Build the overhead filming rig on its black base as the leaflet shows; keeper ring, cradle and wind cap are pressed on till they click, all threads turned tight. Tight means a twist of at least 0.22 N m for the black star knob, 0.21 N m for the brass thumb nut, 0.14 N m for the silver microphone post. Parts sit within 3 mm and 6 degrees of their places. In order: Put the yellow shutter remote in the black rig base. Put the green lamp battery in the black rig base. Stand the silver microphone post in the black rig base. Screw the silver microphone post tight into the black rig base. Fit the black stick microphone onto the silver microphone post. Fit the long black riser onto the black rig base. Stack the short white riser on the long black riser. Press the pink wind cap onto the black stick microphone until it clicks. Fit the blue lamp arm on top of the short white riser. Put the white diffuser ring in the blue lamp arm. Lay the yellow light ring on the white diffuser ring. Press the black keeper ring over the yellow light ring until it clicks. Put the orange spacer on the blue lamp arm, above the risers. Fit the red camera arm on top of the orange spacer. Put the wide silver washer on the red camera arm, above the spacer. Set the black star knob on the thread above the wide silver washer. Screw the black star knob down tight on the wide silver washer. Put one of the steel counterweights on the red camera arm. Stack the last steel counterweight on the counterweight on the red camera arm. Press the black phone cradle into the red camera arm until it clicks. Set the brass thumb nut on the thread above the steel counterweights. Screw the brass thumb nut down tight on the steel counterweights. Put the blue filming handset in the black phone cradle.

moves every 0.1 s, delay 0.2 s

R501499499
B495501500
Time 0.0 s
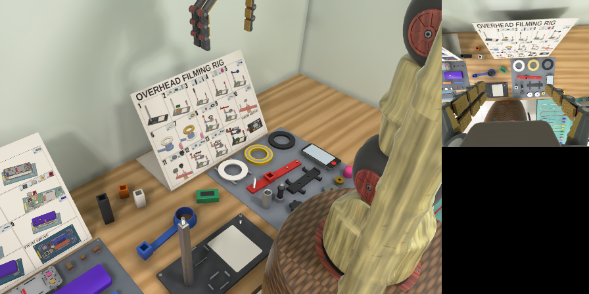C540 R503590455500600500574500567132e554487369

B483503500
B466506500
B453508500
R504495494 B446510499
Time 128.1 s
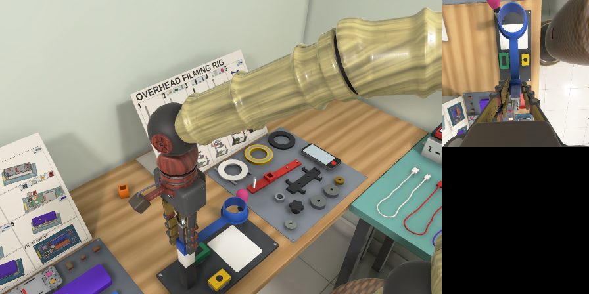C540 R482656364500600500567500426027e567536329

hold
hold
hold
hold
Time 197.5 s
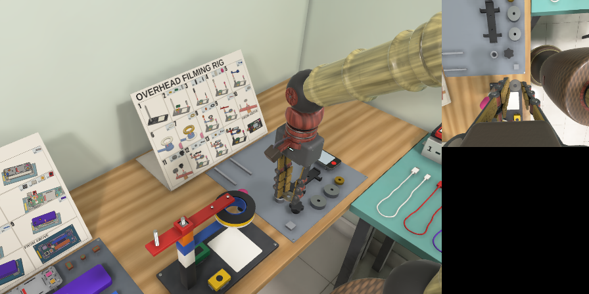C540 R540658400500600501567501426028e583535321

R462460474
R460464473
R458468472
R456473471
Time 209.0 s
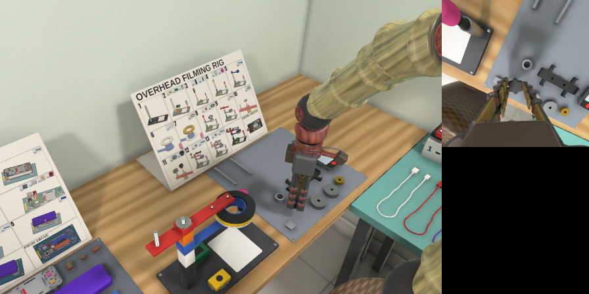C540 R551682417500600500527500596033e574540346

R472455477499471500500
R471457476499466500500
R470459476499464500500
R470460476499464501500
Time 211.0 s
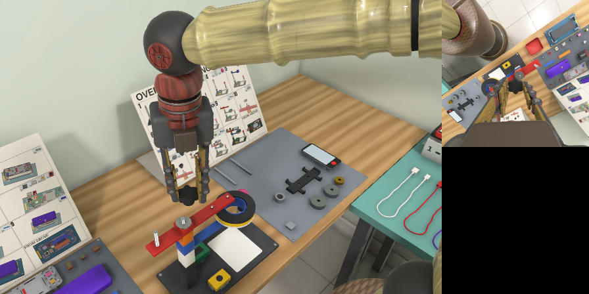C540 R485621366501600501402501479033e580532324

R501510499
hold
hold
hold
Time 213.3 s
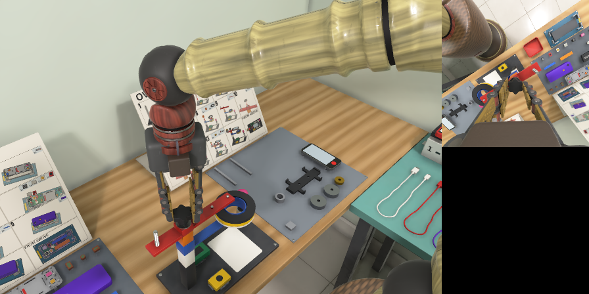C540 R482633364500600500402500479033e575533325

R502500499500543501500
R501500499499556500500
R501500500499557500500
R501500500500557501500
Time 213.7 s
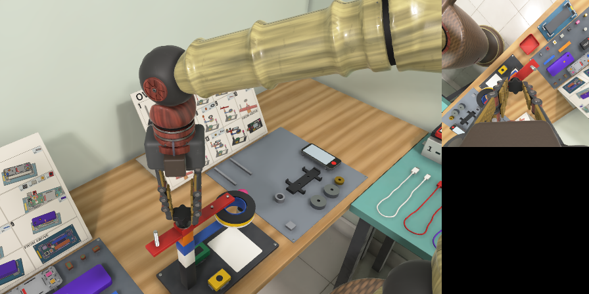C540 R482633364500600500400500505033e575532325

R501500500499557501500
R501500500499557500500
R501500499499557500500
R501500500499557501500
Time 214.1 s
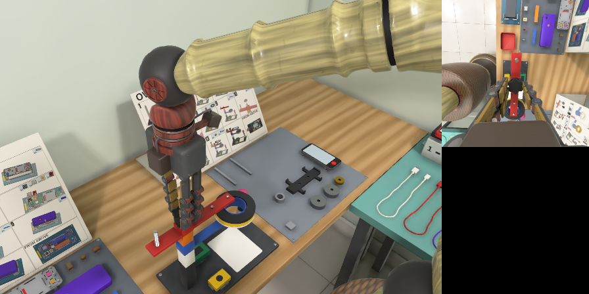C540 R482633364500600500433500574033e575533325

R501500500499557500500
R501500500499557500500
R502500500499557501500
R502500500499557501500
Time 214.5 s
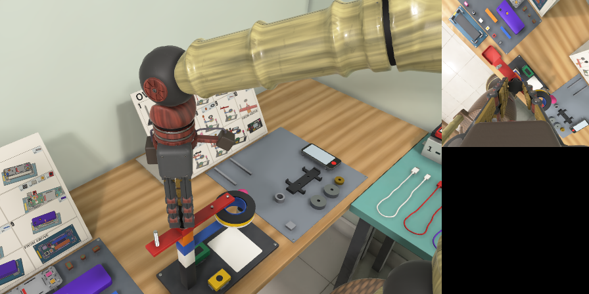C540 R482633364500600500505500600033e575533325

R501500500499556500500
R502500500499556500500
R502500500499557501500
R502500500499557501500
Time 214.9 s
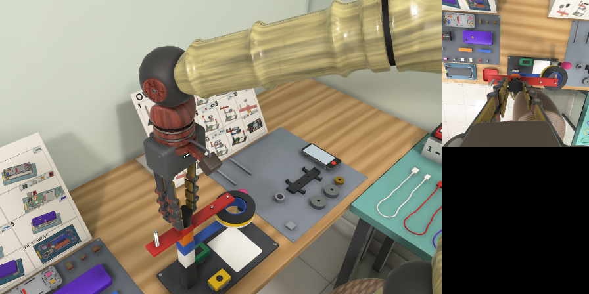C540 R482633364500600500567500575033e575533325

R502500500499557501500
R502500500499557501500
R502500500499557501500
R502500500499557501500
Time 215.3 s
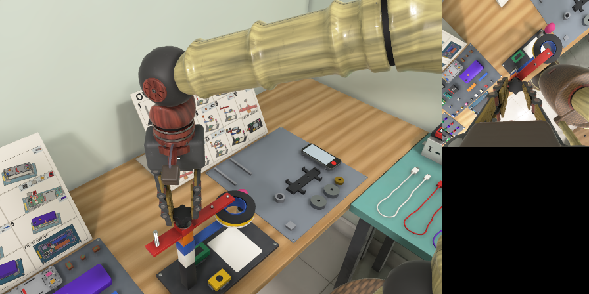C540 R482633364500600500600500506033e575533325

R502500500499557501500
R502500500500556500500
R502500500500556500500
R502500500499557500500
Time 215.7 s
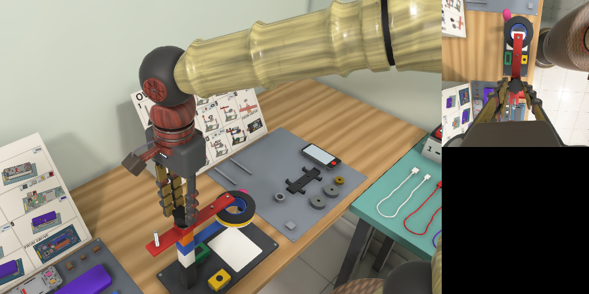C540 R482633364500600500568500427033e575532325

R502500499499554500500
R502500499500535500500
hold
R502500500499503500500
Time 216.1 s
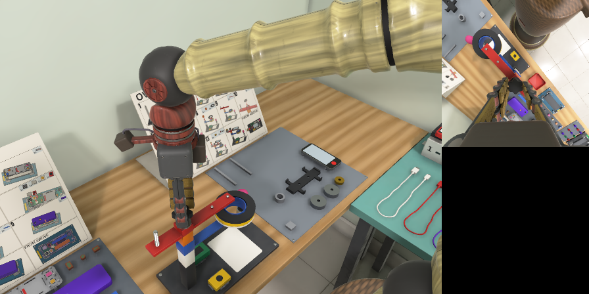C540 R482633364500600500499500400033e575532325

hold
hold
R501498500500500500500
hold
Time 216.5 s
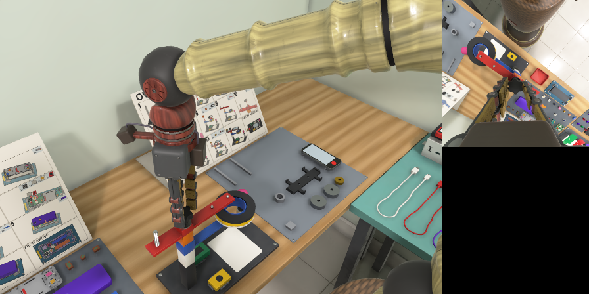C540 R482633364500600500485500401033e575532325

hold
hold
R501498500500499500514
hold
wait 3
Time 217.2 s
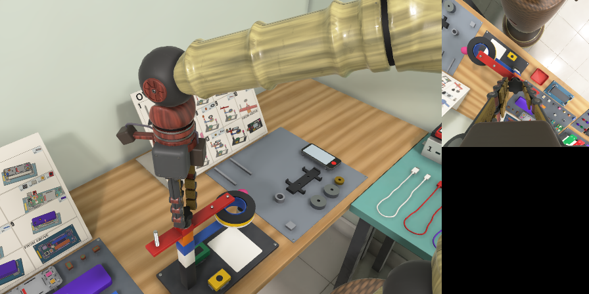C540 R482633364500600500486500401033e575533325

R502499500
hold
hold
R502499500500492501500
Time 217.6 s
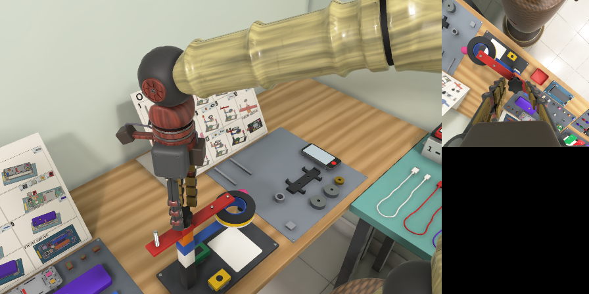C540 R482633364500600500486500401048e575532325

R502500499500471501500
R502500499500452500500
R501499499500443500500
R501498500500442500500
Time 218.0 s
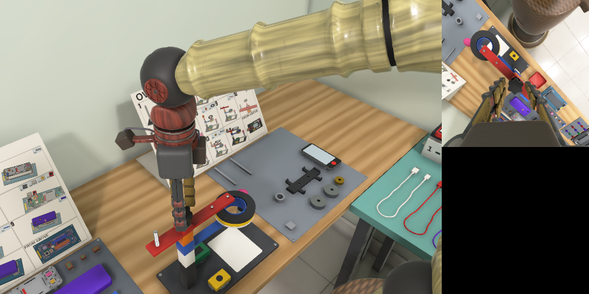C540 R482633364500600500502500400048e576533325

R502498500500442500500
R502498500500442500500
R502499500500442501500
R501499500500442501500
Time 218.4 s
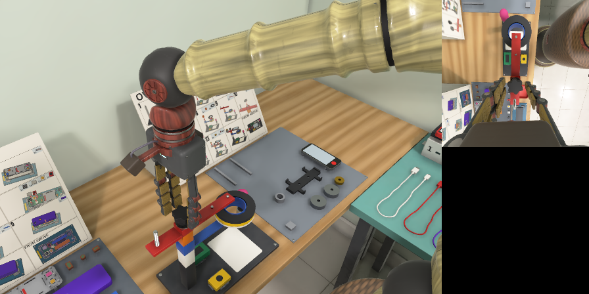C540 R482633363500600500579500439048e575533325

R502499500501442500500
R501498500501442500500
R501498500501442500500
R501498500500442500500
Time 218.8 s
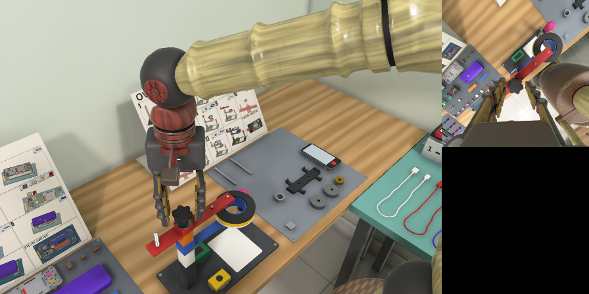C540 R482633363500600500599500514048e575533325

R502498500500442500500
R502499500500442500500
R502499500500442500500
R501499500501442500500
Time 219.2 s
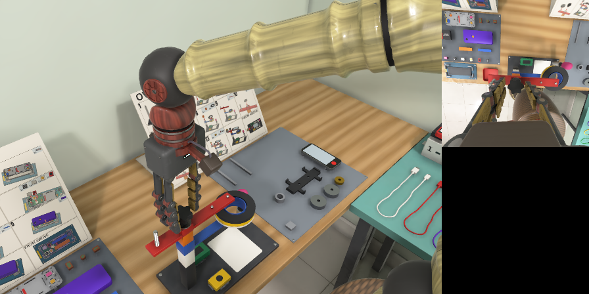C540 R482633363500600500566500575048e575533325

R501498500501442501500
R501498500500442501500
R502498500500442500500
R502499500500442500500
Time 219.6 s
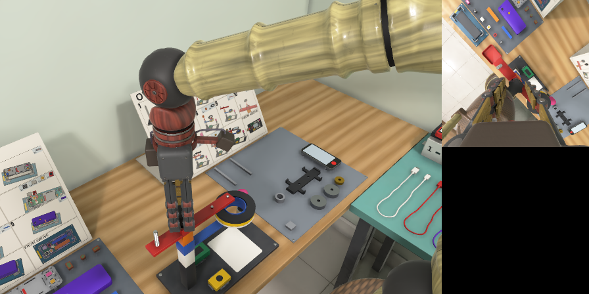C540 R482633363500600500482500598048e575533325

R501499500501442500500
R501499500501442500500
R501498500500442501500
R502498500500442500500
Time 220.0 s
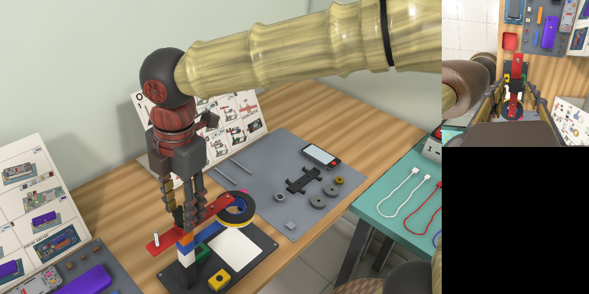C540 R482633363500600500416500555048e575533325

R502498500500442500500
R502498500501450500500
R501499500500471501500
hold
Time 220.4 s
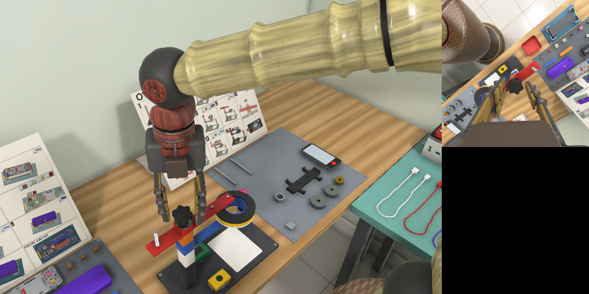C540 R482633363500600500402500478048e575533325

R502498500500499500500
R502498500
R501498499500500500479
hold
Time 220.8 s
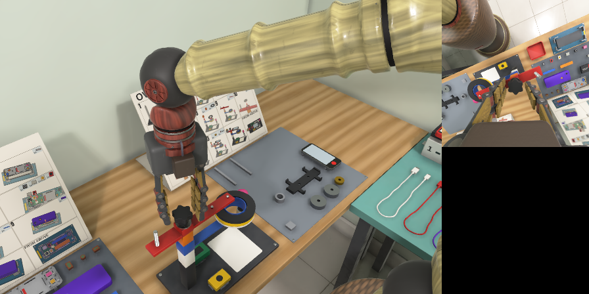C540 R482633364500600500407500463048e575533325

hold
hold
hold
hold
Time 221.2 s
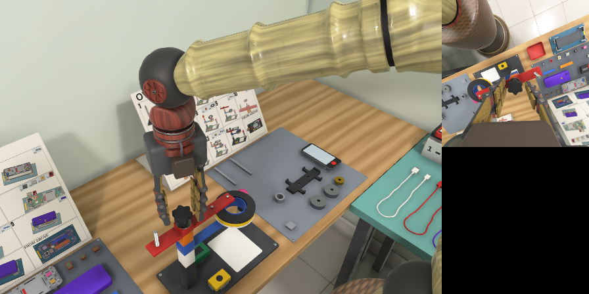C540 R482633363500600500407500463046e575533325

hold
hold
hold
hold
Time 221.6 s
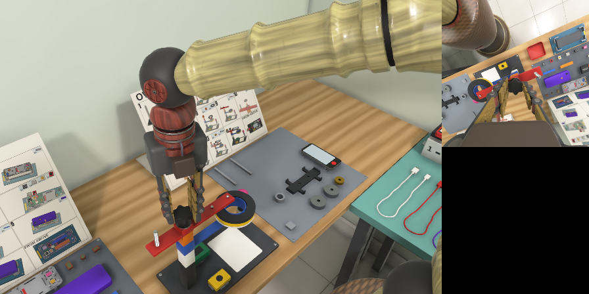C540 R482633363500600500407500463034e575533325

R501499500500502500490
R501499500500518500500
R501499500500540500500
R501499500500554500500
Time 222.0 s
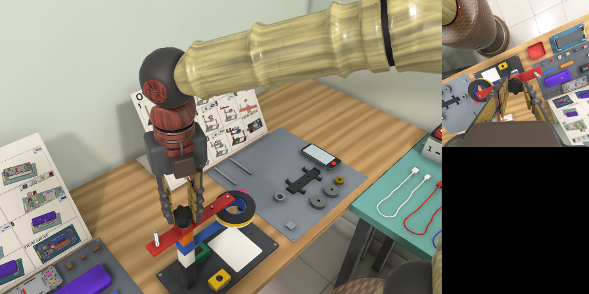C540 R482633363500600500406500465034e575533325

R501499500500558500500
R502499500499558500500
R502499500499558500500
R502499500500558500500
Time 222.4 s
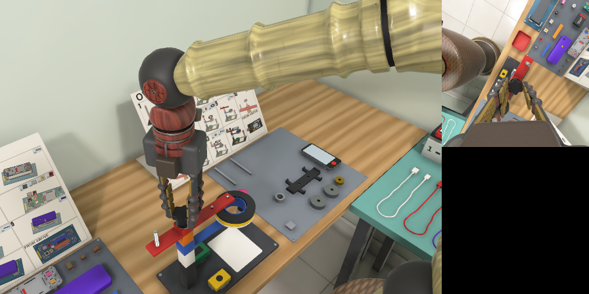C540 R482633363500600500404500526033e575533325

R502499500499559500500
R502499500499559500500
R502499500499558500500
R502499500499558500500
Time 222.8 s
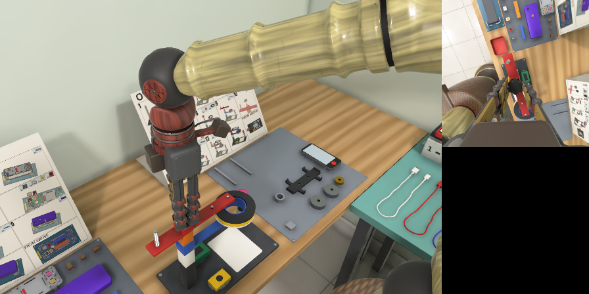C540 R482633363500600500462500592033e575533325

R502499500499558500500
R502499499499558500500
R502499499499558500500
R502499499499559500500
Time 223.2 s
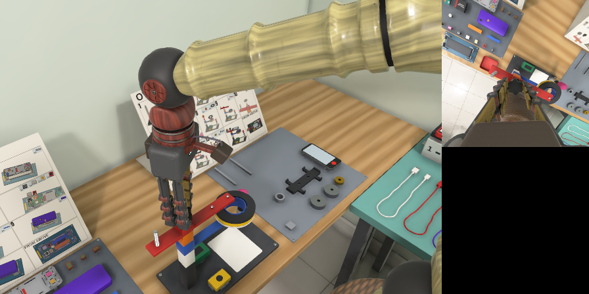C540 R482633364500600500540500592033e575533325

R502499499499559501500
R502499499499558501500
R502499499499558501500
R502499499499558501500
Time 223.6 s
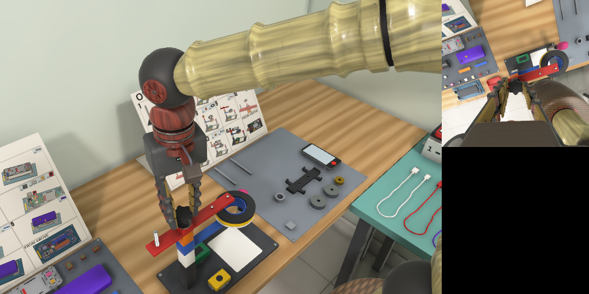C540 R482633364500600500594500534033e575533325

R502499499499558501500
R502499499499558501500
R501499499499559501500
R501499499499559501500
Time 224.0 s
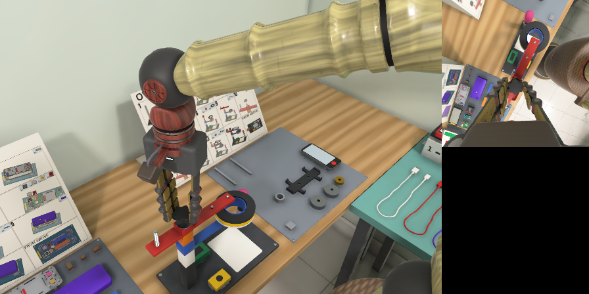C540 R482633364500600500590500457033e575533325

R501499499499558501500
R501499499499558501500
R501499499500557501500
R501499499500540501500
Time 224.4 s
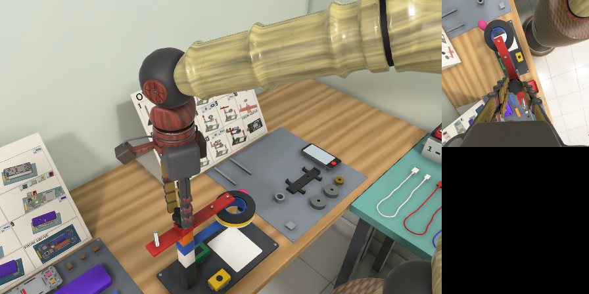C540 R482633364500600500531500405033e575533325

R501499499500519501500
hold
hold
R501499500500499501515
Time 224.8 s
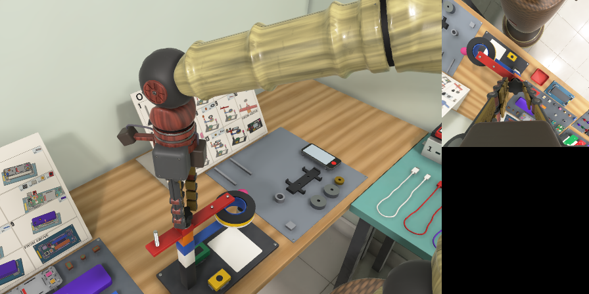C540 R482633364500600500485500401033e575533325

hold
hold
hold
hold
hold
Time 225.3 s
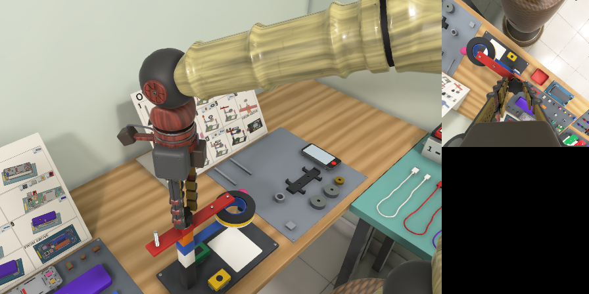C540 R482633364500600500485500401035e575533325

R502498500500499500500
R501498500500482500500
R501498500500460500500
R501498500500446500500
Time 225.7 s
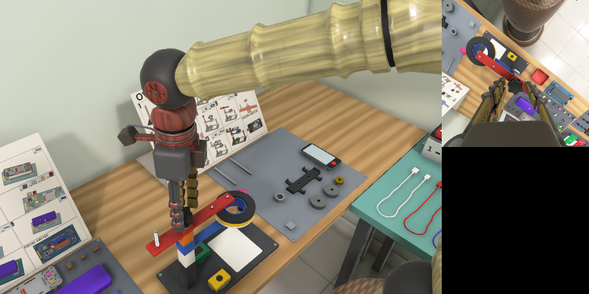C540 R482634364500600500486500401049e575533325

R502498499500443500500
R502498499500442500500
R502498500500442501500
R501499501500442501500
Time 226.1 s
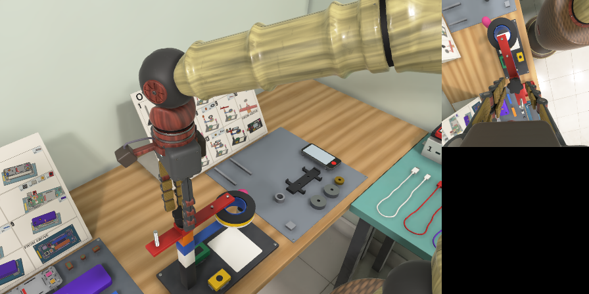C540 R482633363500600500556500417048e575533325

R501499500500442500500
R501499500501441500500
R501498500501442500500
R502498500500442500500
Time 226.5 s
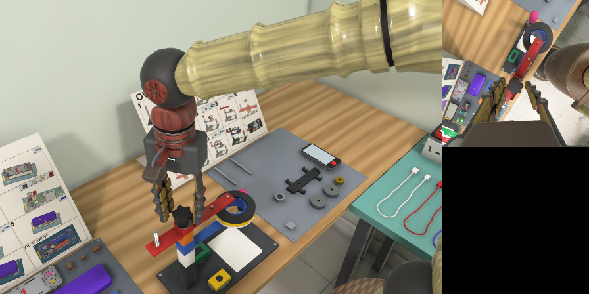C540 R482634363500600500596500473049e575533325

R502498500500442500500
R502499500500442500500
R502499500501442501500
R501498500501442500500
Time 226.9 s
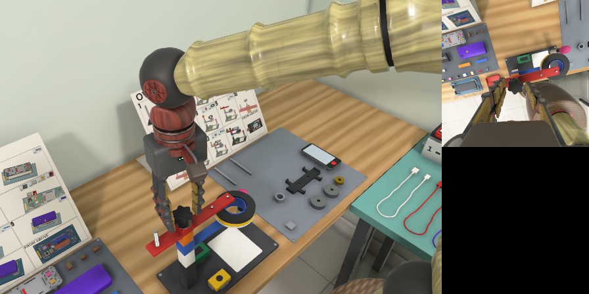C540 R482633363500600500580500560049e575533325

R501498500500442500500
R501498500500442500500
R502499500500442500500
R502498500501442501500
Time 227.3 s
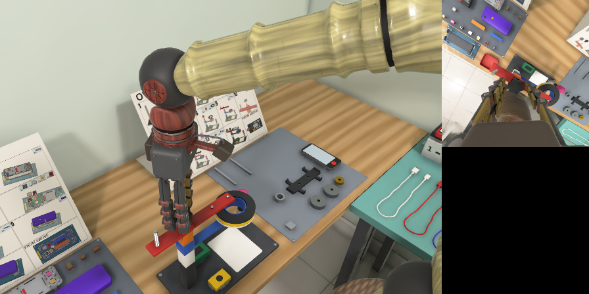C540 R482633363500600500522500597049e575533325

R502499500500442501500
R501499500500442500500
R501499500501442500500
R501498500501442500500
